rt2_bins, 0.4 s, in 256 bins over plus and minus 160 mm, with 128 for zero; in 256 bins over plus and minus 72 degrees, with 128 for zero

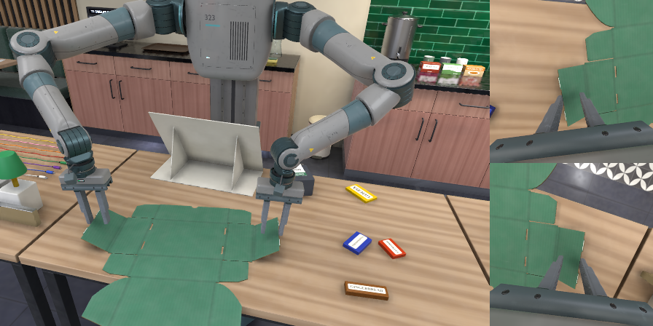R 562 -326 57, -1 7 -100, 5 -100 -7, 42. L 533 203 57, 1 -7 -100, 6 -100 7, 42. Base. Camera 1335 181 724, -87 -7 -48, -11 99 4

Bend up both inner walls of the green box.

0 126 157 144 128 128 128 176 130 100 145 128 128 128 175 128 128 128
